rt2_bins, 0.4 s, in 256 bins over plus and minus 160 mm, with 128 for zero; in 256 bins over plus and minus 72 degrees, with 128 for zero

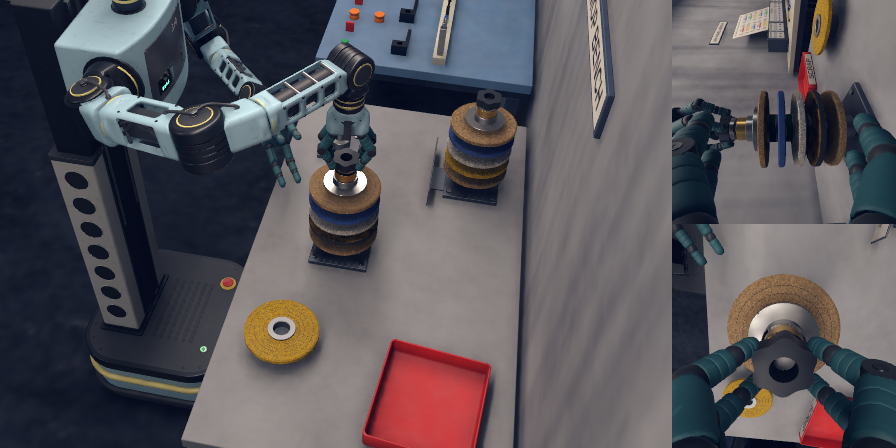R 524 -126 267, 0 0 -100, 99 15 0, 38, tips 19 -27 130, 19 27 130, -19 26 130, -19 -26 130. L 381 -34 158, 56 -83 -5, -3 4 -100, 112, tips 19 66 131, 19 -66 131, -19 -66 131, -19 66 131. Base. Camera 702 -1257 1291, -12 68 -73, 98 19 2

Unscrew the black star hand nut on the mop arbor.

0 128 128 128 128 128 133 211 129 121 130 127 140 133 127 139 132 127 118 132 128 128 128 128 128 128 0 128 128 128 128 128 128 128 128 128 128 128 128 128 128 128
